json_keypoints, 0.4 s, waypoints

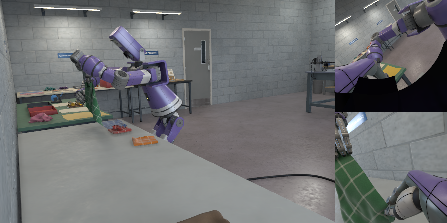R 494 -84 1008, -14 77 -63, 92 34 20, 0, tips 16 42 125, 23 50 126, 7 49 125, -13 47 122. L 484 55 1143, -11 -21 -97, 44 87 -24, 0, tips 15 -44 123, 22 -55 126, 4 -52 124, -13 -49 122. Base. Camera 905 1916 1257, -47 -86 -18, -87 48 -5
{"right": {"points": [511.0, -176.4, 1083.4, 484.8, -87.8, 1006.1, 503.2, -81.1, 1010.2], "thumb": [16.0, 42.3, 124.8], "index": [22.5, 50.2, 125.7], "middle": [7.2, 48.6, 125.0], "ring": [-12.7, 46.6, 121.9]}, "left": {"points": [497.1, 80.4, 1259.2, 488.4, 63.4, 1140.3, 479.6, 46.1, 1145.1], "thumb": [15.5, -43.6, 122.5], "index": [21.8, -55.5, 125.6], "middle": [3.6, -52.4, 124.3], "ring": [-12.7, -48.9, 121.7]}, "base": [0.0, 0.0, 0.000]}

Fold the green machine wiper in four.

{"right": {"points": [492.8, -199.6, 1119.0, 490.2, -118.5, 1030.1, 508.6, -113.6, 1036.2], "thumb": [19.8, 77.7, 105.7], "index": [18.0, 28.4, 114.9], "middle": [4.8, 39.6, 119.9], "ring": [-12.6, 47.4, 121.9]}, "left": {"points": [501.8, 82.6, 1245.1, 494.8, 64.4, 1126.2, 487.7, 46.3, 1131.1], "thumb": [19.7, -71.5, 107.5], "index": [19.4, -34.7, 116.0], "middle": [4.5, -44.6, 120.2], "ring": [-12.7, -49.8, 121.7]}, "base": [-0.9, 0.0, 0.000]}
